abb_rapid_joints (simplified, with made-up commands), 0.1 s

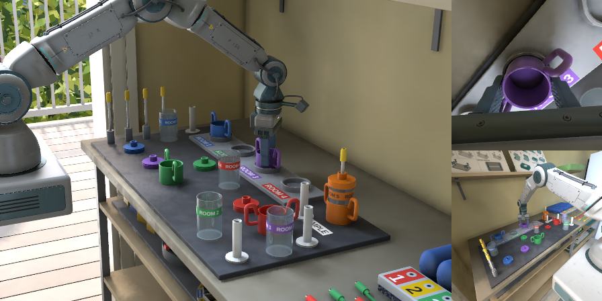R joints -4 57 -10 71 11 53 33, 700 -17 58, 0 0 -100, -66 -75 0, 60. Torso joints 539. Base. Camera -119 -1502 656, 40 86 -33, 91 -42 0
MoveAbsJ [-4.1,57.3,-10.1,70.8,10.7,52.6,33.2], v10, fine, tool0;
g_MoveTo 59.5;
Set_torso [538.9];
Set_base [0.0,0.0,0.0];

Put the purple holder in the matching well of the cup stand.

g_MoveTo 74.5;
Set_base [-0.1,0.0,0.0];
